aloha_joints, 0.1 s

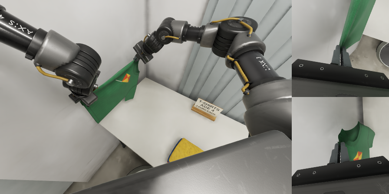R joints 96 26 -101 79 -42 -8 14, 743 -119 365, 57 38 -73, -56 -47 -68, 4. L joints 127 -1 -132 124 -67 -3 -26, 496 178 366, 41 35 -84, -64 -54 -54, 4. Torso joints 868. Base. Head -15 52. Camera 123 -20 777, 59 -16 -79, -26 -97 0
[2.212, -0.016, -2.297, 2.171, -1.170, -0.049, -0.450, 0.04, 1.669, 0.449, -1.761, 1.375, -0.737, -0.139, 0.249, 0.04, 0.868, 0.000, 0.000, 0.000, -0.260, 0.909]

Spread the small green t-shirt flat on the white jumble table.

[2.198, -0.026, -2.339, 2.191, -1.180, -0.107, -0.422, 0.00, 1.637, 0.435, -1.752, 1.366, -0.686, -0.167, 0.240, 0.00, 0.868, 0.000, 0.000, 0.000, -0.259, 0.909]
